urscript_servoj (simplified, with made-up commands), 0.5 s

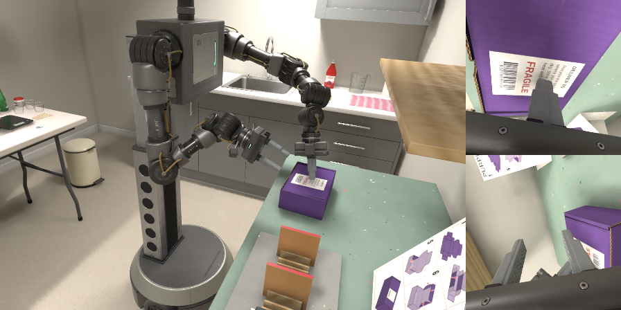R joints 2 7 -37 135 68 -51 -128, 505 -224 1050, 93 -9 -35, -34 2 -94, 50. L joints 76 -4 -91 61 -58 -14 55, 602 -106 956, 22 -35 -91, 97 -3 24, 0. Torso joints 854. Base. Camera 651 -1079 1491, -30 84 -45, 93 36 5
right: servoj([0.0341, 0.1303, -0.6393, 2.3578, 1.1928, -0.8926, -2.2375])
right: rq_move(139)
left: servoj([1.3252, -0.0765, -1.5829, 1.0592, -1.0176, -0.2429, 0.9524])
left: rq_move(255)
set_torso([0.854])
set_base([0.000, 0.000, 0.0000])

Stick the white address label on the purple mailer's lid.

right: servoj([0.0351, 0.1265, -0.6391, 2.3560, 1.1954, -0.8903, -2.2409])
left: servoj([1.2987, -0.0437, -1.5730, 1.1729, -1.0324, -0.3092, 1.0084])
set_base([0.000, 0.000, 0.0001])
